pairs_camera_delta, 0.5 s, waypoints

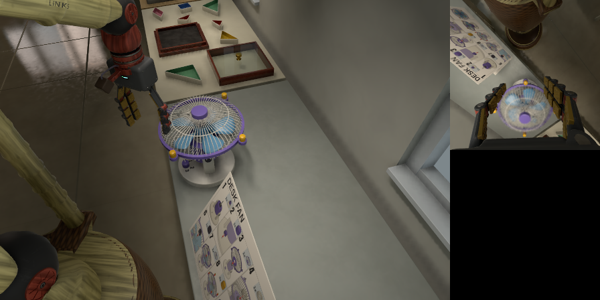R -192 -70 760, 5 67 74, -89 -30 33, 90. Base. Camera 1684, -5 -66 -75

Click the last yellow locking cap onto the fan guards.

done
